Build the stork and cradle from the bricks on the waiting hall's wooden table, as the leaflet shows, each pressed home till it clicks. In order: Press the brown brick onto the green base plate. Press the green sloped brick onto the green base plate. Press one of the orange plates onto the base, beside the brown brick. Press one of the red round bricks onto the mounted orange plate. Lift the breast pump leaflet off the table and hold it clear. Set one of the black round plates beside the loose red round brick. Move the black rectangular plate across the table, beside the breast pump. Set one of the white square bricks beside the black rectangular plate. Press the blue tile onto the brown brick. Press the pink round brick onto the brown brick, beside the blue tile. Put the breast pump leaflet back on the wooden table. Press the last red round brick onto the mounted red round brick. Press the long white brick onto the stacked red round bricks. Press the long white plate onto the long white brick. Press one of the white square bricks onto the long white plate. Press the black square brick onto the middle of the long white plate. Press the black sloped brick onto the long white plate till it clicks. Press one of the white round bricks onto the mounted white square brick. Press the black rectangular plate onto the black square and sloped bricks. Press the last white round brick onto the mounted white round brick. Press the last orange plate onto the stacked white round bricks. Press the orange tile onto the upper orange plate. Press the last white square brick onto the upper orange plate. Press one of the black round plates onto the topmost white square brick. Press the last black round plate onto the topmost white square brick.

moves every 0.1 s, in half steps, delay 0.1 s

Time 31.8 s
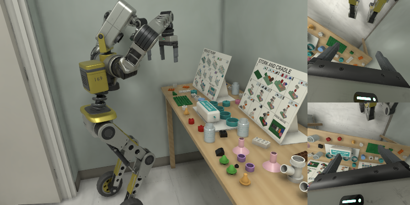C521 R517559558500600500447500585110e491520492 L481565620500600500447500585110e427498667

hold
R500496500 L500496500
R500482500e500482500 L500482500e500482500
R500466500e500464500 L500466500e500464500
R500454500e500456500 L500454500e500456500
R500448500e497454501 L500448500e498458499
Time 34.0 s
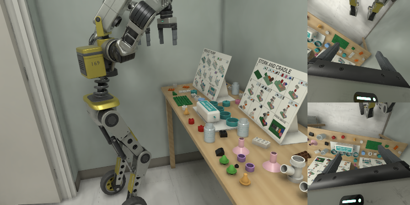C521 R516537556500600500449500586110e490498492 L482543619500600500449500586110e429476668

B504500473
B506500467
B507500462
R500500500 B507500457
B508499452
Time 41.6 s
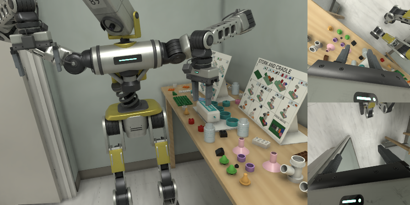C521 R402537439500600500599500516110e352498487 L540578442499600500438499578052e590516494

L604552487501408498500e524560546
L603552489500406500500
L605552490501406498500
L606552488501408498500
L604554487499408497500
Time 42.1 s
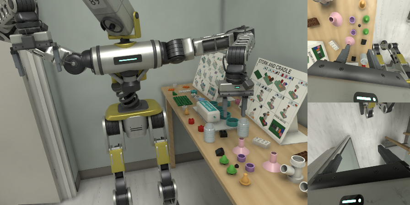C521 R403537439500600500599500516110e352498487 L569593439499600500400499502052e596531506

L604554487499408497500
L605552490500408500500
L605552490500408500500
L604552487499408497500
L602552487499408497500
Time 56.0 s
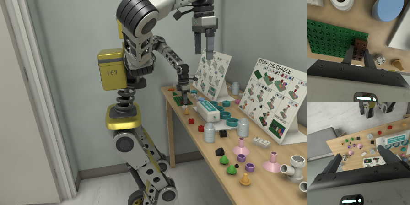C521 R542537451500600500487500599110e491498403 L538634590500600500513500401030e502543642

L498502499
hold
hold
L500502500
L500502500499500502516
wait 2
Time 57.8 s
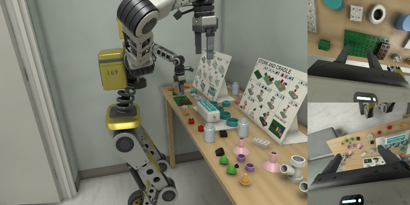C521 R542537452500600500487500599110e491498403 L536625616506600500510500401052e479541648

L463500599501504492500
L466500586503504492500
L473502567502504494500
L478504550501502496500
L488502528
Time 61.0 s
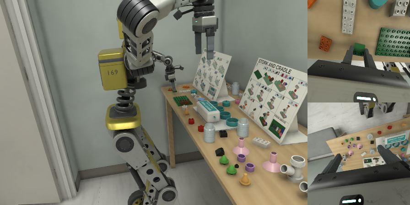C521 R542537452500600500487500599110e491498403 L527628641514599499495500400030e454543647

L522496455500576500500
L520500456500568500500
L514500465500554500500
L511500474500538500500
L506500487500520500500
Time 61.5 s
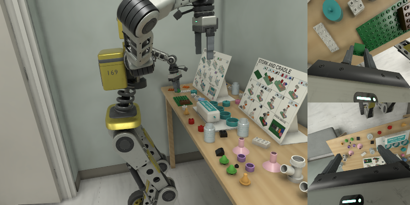C521 R542537452500600500487500599110e491498403 L532627630511599492439500421030e461542648

hold
L500500500
hold
L499500497500506500500
L489502488500538500500
L479508476500570500500
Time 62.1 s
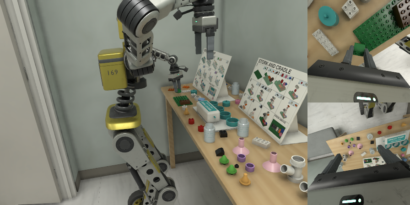C521 R542537452500600500487500599110e491498403 L532627629511599491434500425030e462542648

L476520472499578502500
L479528474499570502500
L486522478500554500500
L491510482498540499500
L497502490498522499500
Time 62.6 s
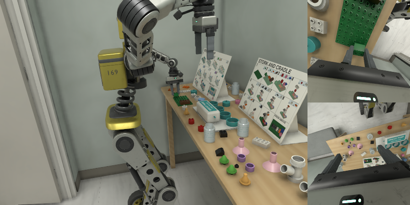C521 R542537452500600500487500599110e491498403 L527631623503599487403500477030e465543648

hold
L500500500
hold
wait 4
L498502499502498501500
hold
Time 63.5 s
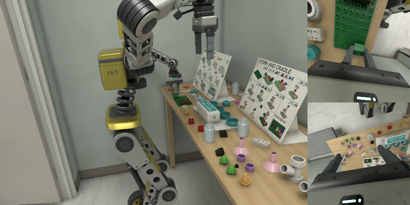C521 R542537452500600500487500599110e491498403 L527632621502599486401500487030e465543648

L500502500500500500500
L500500500
hold
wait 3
L500504500
L500508500
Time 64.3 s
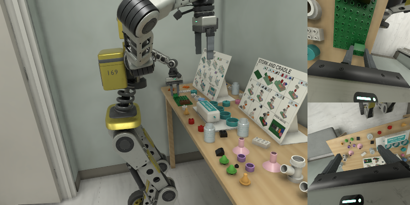C521 R542537452500600500487500599110e491498403 L526632621502599486401500486030e465543648

L500510500
L498510499
L498514499
L496516501499500502500
L496514501
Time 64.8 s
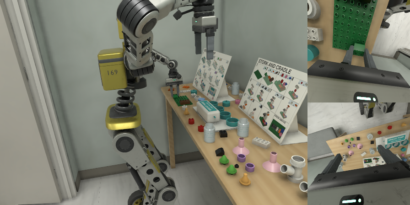C521 R542537452500600500487500599110e491498403 L526634621502599486401500486030e466543648

L494516500
hold
L496514501
L498508499
L500502500
L500502500500500500500
hold
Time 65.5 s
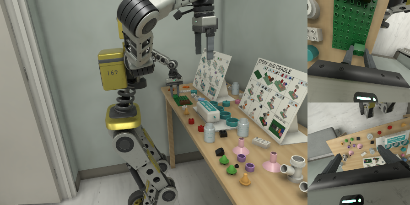C521 R542537452500600500487500599110e491498403 L526634621502599486401500486030e466543648

hold
L500500500500500500516
hold
hold
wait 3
L501470503500490500500
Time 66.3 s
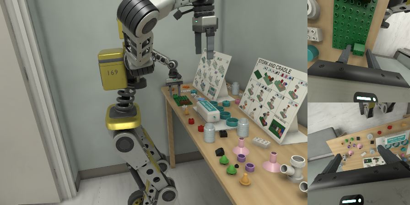C521 R542537452500600500487500599110e491498403 L526634621502599486401500486046e466543648

L506444506500476500500
L518446515502448501500
L527466526503422503500
L527486539503410503500
L516500546504408501500
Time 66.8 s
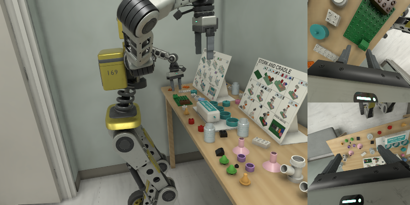C521 R542537452500600500487500599110e491498403 L531623626506599490417499444046e462542648

L492504548504408501500
L471502547501408503500
L473500548501408503500
L489502551501408503500e487502495
L507504553501408504500e509506499
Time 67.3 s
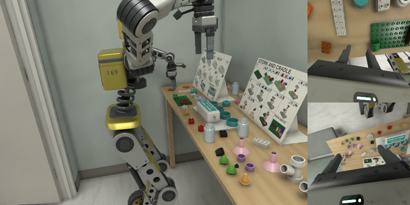C521 R542537452500600500487500599110e491498403 L527623639509600499489500401046e456541647

L520504553499408504500
L528502552499408504500
L531504551499408504500
L534502550499408502500
L534502550499408502500
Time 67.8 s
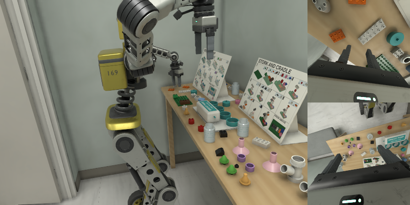C521 R542537452500600500487500599110e491498403 L534624653504600503569500428046e463542648

L534502550497408501500e550502503
L534504550497408501500e552500501
L534504548497408501500e555498500
L536502549497408501500
L539502547498408499500
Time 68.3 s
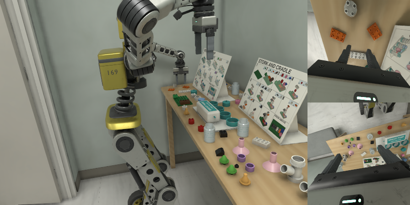C521 R542537452500600500487500599110e491498403 L543625667500600502600500507046e477543648

L537504545498408499500
L538502543498414499500
L536502536499426497500
L523502521501454498500
hold
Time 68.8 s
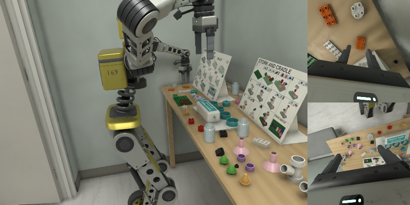C521 R542537452500600500487500599110e491498403 L553626677500600499567501574046e493546645

hold
hold
hold
L499512502
L499526504
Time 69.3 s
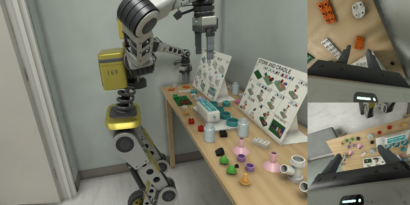C521 R542537452500600500487500599110e491498403 L553626678500600500565500576046e494546645

L497534503
L497532503
L497526501
L500518500
L500512500
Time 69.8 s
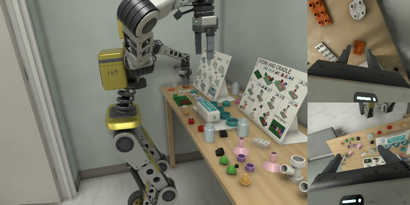C521 R542537452500600500487500599110e491498403 L552634679500600500565500576046e496549644

L502506501
L500504500
hold
hold
hold
L500500500500500500460
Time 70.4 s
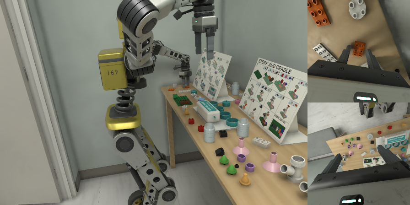C521 R542537452500600500487500599110e491498403 L552635679500600500565500576046e497550643

L500500500500500500460
L500500500500500500460
L500500500500500500490
L500500500500500500490
L500500500500500500490
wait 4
L499470496500508500500
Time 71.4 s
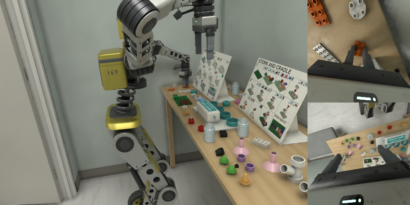C521 R542537452500600500487500599110e491498403 L552635679500600500565500576024e497550643

L500442489500522500500
L497440473500550500500
L494454456500576500500
L494468445500588500500
L494478439498590499500
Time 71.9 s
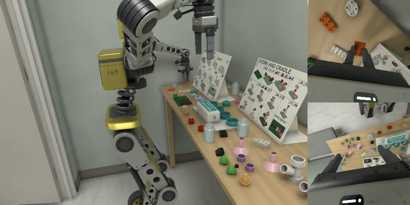C521 R542537452500600500487500599110e491498403 L551623671500600501591499541024e489545646

L493486434497590501500
L493492434499590502500
L493494434500590500500e486492504
L493494434500590500500e486492504
L494494432498590499500e490494503
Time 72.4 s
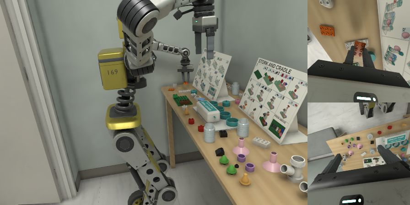C521 R542537452500600500487500599110e491498403 L550620654500600500591500458024e482542648

L491494433497590501500
L491494433500590500500
L491496433500590500500
L491500435499590502500
L489506435499590502500
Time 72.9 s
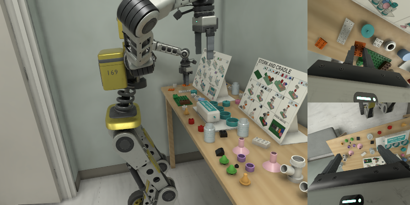C521 R542537452500600500487500599110e491498403 L547618635500600500528500404024e480542648

L487510434498590499500
L484514437498590499500
L481520440500590500500
L480526442500590500500e515500499
L479530444498590499500e518498498
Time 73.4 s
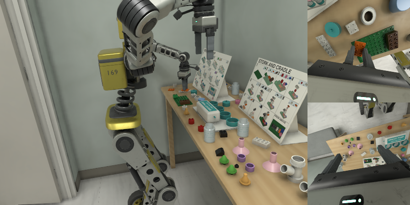C521 R542537452500600500487500599110e491498403 L543622618500600500446500416024e482543648

L478530448498588499500
L478530454500578500500
L482528462500566500500
L486522472500552500500
L488516479499538502500
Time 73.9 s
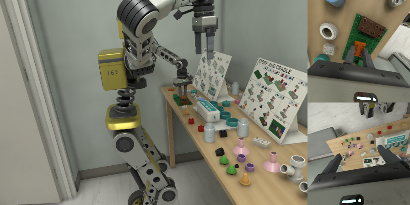C521 R542537452500600500487500599110e491498403 L538630606500600500403500474024e486544647

L493508489500520500500
L497502497500506500500
hold
L502500501500500500500
hold
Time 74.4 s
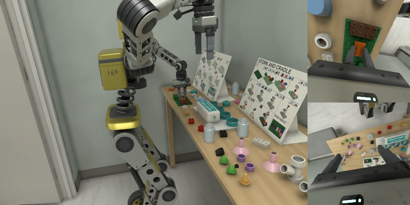C521 R542537452500600500487500599110e491498403 L537632604500600500401500487024e488545647

L500500500
hold
hold
L500502500
L499504502
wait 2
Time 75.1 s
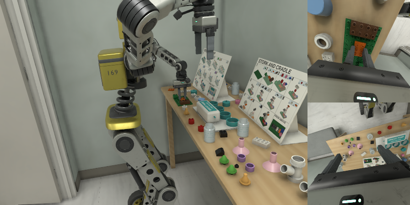C521 R542537452500600500487500599110e491498403 L537632604500600500401500487024e488545646

hold
hold
hold
hold
hold
L502500501
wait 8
L500504500
L500508500
L498512499
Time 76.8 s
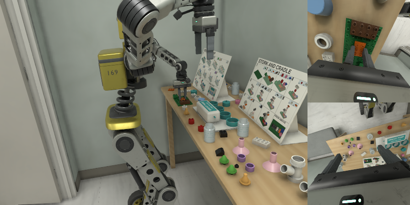C521 R542537452500600500487500599110e491498403 L537633604500600500401500487024e488545646

L496514501
L496520501499500502500
L494524500
L493522502
L491522501
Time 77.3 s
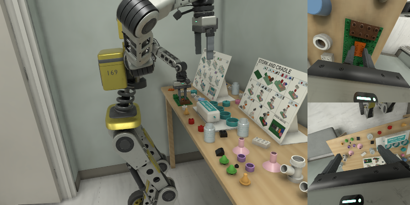C521 R542537451500600500487500599110e491498403 L537634604500600500401500487024e489546646

hold
hold
L496514501
L498504499
L498504499499500502500
hold
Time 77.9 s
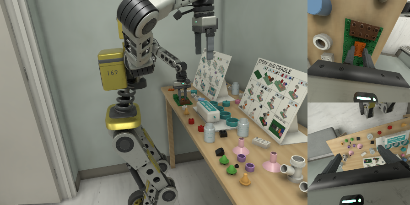C521 R542537452500600500487500599110e491498403 L537634604500600500401500487024e489546646

L498502499
hold
L498502499499500502516
hold
hold
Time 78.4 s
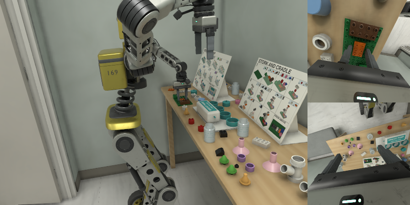C521 R542537452500600500487500599110e491498403 L537634604500600500401500487040e489546646

hold
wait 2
L501470498500502500512
L500440494500506500500
L494428475500516500500
L488434449500526500500
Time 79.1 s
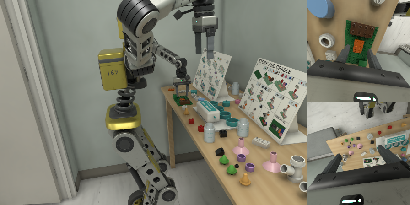C521 R542537452500600500487500599110e491498403 L536626603500600500400500491052e487544647

L487460417500532500500e551484488
L486488394500534500500e586496473
L484502382500536500500e606506458
L482506381500536500500e613510444
L480506381500536500500
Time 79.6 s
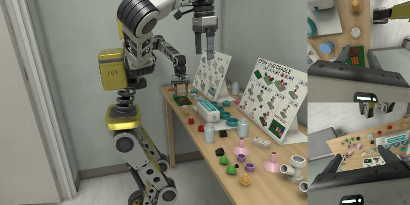C521 R542537452500600500487500599110e491498403 L532619577500600500402500522052e502542642

L482504381497534501500
L486502381497534501500
L495502382500536500500
L511502383500536500500
L528502389498534499500
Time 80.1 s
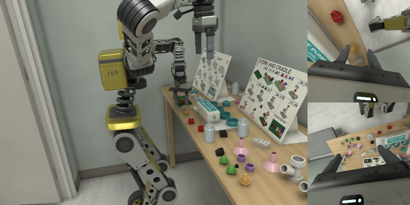C521 R542537452500600500487500599110e491498403 L529620545500600501415499553052e531547617

L538506403498530499500
L542512421498524499500e528504425
L533524448497514501500
L521532469
L509522486
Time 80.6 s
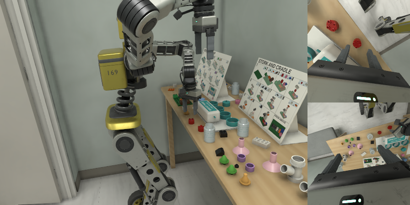C521 R542537452500600500487500599110e491498403 L538624524499600500428499570052e542550594

hold
hold
hold
hold
L499518504501500498500
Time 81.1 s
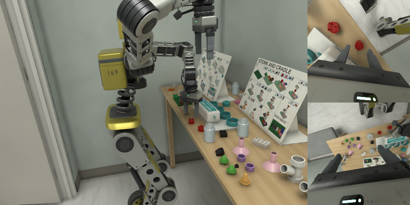C521 R542537452500600500487500599110e491498403 L539625522499600500428500570052e542552592

L498536506
L499540504
L500536500
L500526500
L500516500
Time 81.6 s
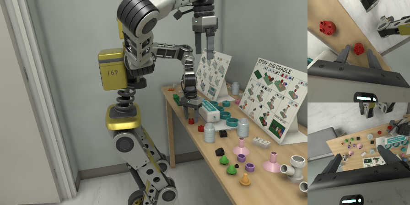C521 R542537452500600500487500599110e491498403 L539634523500600500428500570052e542556592

L500508500
hold
L500500500
hold
L500500500500498500460
L500500500500498500460
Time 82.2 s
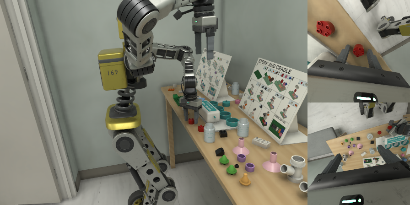C521 R542537452500600500487500599110e491498403 L539636523500600500428500570052e541557591

L500500500500500500460
hold
hold
L500500500500500500460
hold
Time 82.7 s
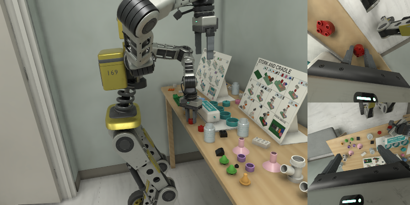C521 R542537452500600500487500599110e491498403 L539636523500600500428500569031e541557591

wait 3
L499468502500498500500
L500436506500492500500
L498418525502472501500
L493418551502450501500
L489442585500440500500
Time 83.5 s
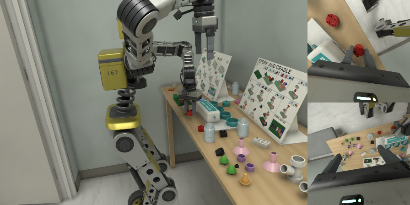C521 R542537452500600500487500599110e491498403 L538622527500600500418500558031e542551595

L487474610500438500500
L485496622500436500500
L484506624502436501500e418488613
L483510623501436503500
L483508621499438502500
